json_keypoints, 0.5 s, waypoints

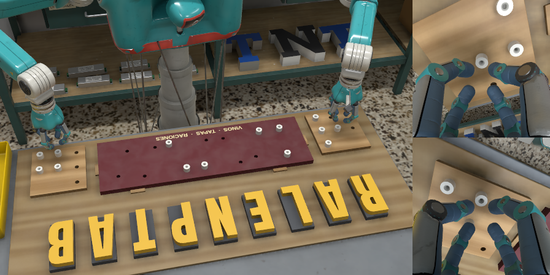R 391 -436 82, 0 -1 -100, 46 89 -1, 26, tips 0 -20 123, 20 0 123, 0 20 123, -19 0 123. L 520 376 81, 0 1 -100, 30 -95 -1, 26, tips 0 20 123, 19 0 123, 0 -19 123, -19 0 123. Base. Camera 1440 -298 1115, -66 19 -73, 28 96 0
{"right": {"points": [391.3, -434.9, 201.9, 380.6, -456.4, 82.1, 401.8, -415.6, 81.7], "thumb": [0.0, -19.6, 123.1], "index": [19.7, 0.0, 123.4], "middle": [0.0, 19.7, 122.7], "ring": [-19.5, 0.0, 123.2]}, "left": {"points": [520.5, 375.6, 201.3, 526.9, 354.5, 81.2, 513.2, 397.9, 81.5], "thumb": [0.0, 19.6, 123.1], "index": [19.5, 0.0, 122.7], "middle": [0.0, -19.4, 122.6], "ring": [-19.0, 0.0, 122.6]}, "base": [0.0, 0.0, 0.000]}

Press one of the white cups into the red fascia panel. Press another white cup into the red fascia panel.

{"right": {"points": [393.1, -436.0, 156.0, 383.8, -451.6, 36.2, 399.7, -421.2, 35.9], "thumb": [0.0, -12.8, 123.1], "index": [12.0, 0.0, 123.6], "middle": [0.0, 13.4, 123.3], "ring": [-12.6, 0.0, 123.3]}, "left": {"points": [521.3, 375.0, 157.2, 525.9, 358.6, 37.1, 515.3, 391.6, 37.2], "thumb": [0.0, 12.8, 123.2], "index": [13.2, 0.0, 123.3], "middle": [0.0, -13.5, 123.2], "ring": [-13.2, 0.0, 123.2]}, "base": [0.0, 0.0, 0.001]}
